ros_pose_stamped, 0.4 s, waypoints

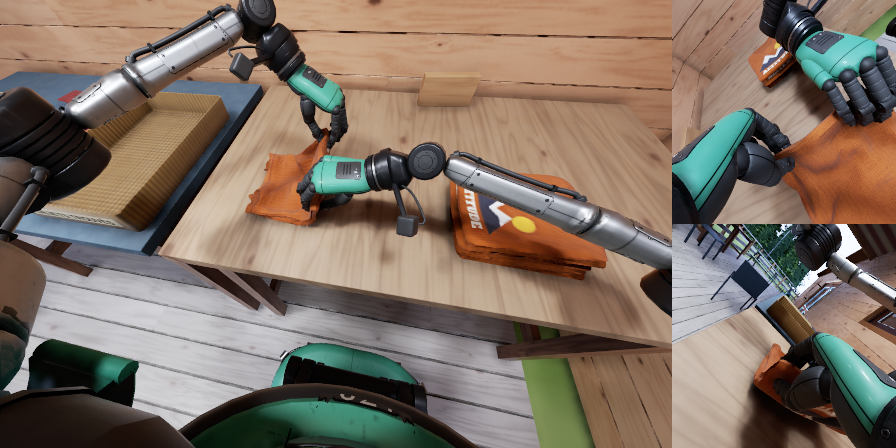R 422 123 862, 9 45 -89, -15 89 44, 3, tips 17 42 122, 22 60 125, 4 59 125, -13 55 122, -28 56 109. L 562 132 912, 1 1 -100, 6 100 1, 3, tips 15 -39 124, 21 -57 126, 4 -57 125, -13 -51 122, -28 -52 109. Base. Head 11 46. Camera 161 16 1219, 53 14 -84, 20 -98 -4
right_pose: {position: {x: 0.4219, y: 0.1232, z: 0.8616}, orientation: {x: -0.065, y: 0.969, z: 0.229, w: 0.061}}
right_gripper: {position: 0.0029}
right_thumb: {thumb_x: 0.0171, thumb_y: 0.0418, thumb_z: 0.1219}
right_index: {index_x: 0.0223, index_y: 0.0602, index_z: 0.1252}
right_middle: {middle_x: 0.0041, middle_y: 0.0591, middle_z: 0.1253}
right_ring: {ring_x: -0.0127, ring_y: 0.0550, ring_z: 0.1220}
right_little: {little_x: -0.0276, little_y: 0.0559, little_z: 0.1093}
left_pose: {position: {x: 0.5621, y: 0.1317, z: 0.9117}, orientation: {x: 0.030, y: 1.000, z: 0.007, w: 0.004}}
left_gripper: {position: 0.0029}
left_thumb: {thumb_x: 0.0149, thumb_y: -0.0390, thumb_z: 0.1235}
left_index: {index_x: 0.0210, index_y: -0.0571, index_z: 0.1257}
left_middle: {middle_x: 0.0041, middle_y: -0.0567, middle_z: 0.1249}
left_ring: {ring_x: -0.0127, ring_y: -0.0510, ring_z: 0.1220}
left_little: {little_x: -0.0277, little_y: -0.0524, little_z: 0.1090}
base: {forward: 0.0000, left: 0.0000, turn_left: 0.000}
head: {pan: 0.200, tilt: 0.801}

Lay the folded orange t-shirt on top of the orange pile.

right_pose: {position: {x: 0.4196, y: 0.1304, z: 0.8820}, orientation: {x: -0.027, y: 0.988, z: 0.149, w: 0.040}}
right_gripper: {position: 0.0000}
right_thumb: {thumb_x: 0.0188, thumb_y: 0.0651, thumb_z: 0.1104}
right_index: {index_x: 0.0204, index_y: 0.0424, index_z: 0.1181}
right_middle: {middle_x: 0.0045, middle_y: 0.0506, middle_z: 0.1217}
right_ring: {ring_x: -0.0124, ring_y: 0.0549, ring_z: 0.1212}
right_little: {little_x: -0.0275, little_y: 0.0568, little_z: 0.1093}
left_pose: {position: {x: 0.5617, y: 0.1303, z: 0.9198}, orientation: {x: 0.030, y: 0.999, z: 0.015, w: 0.003}}
left_gripper: {position: 0.0000}
left_thumb: {thumb_x: 0.0192, thumb_y: -0.0685, thumb_z: 0.1091}
left_index: {index_x: 0.0199, index_y: -0.0398, index_z: 0.1179}
left_middle: {middle_x: 0.0046, middle_y: -0.0490, middle_z: 0.1214}
left_ring: {ring_x: -0.0125, ring_y: -0.0501, ring_z: 0.1211}
left_little: {little_x: -0.0275, little_y: -0.0528, little_z: 0.1090}
base: {forward: 0.0000, left: 0.0006, turn_left: 0.000}
